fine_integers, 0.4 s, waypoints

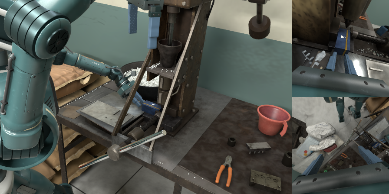R 359 -213 596, 0 0 -100, 0 100 0, 110. L 598 289 69, 45 -69 -57, -84 -55 1, 24. Base. Camera 87 -818 800, 38 78 -49, 91 -41 6
35874,-21272,59562,-2,31406,9,11000,59794,28909,6944,21512,-11569,11237,2446,0,0,0

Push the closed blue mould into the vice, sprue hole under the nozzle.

35828,-21285,59609,-1,31406,8,11000,59832,28814,6942,21513,-11639,11318,1604,-25,-15,3
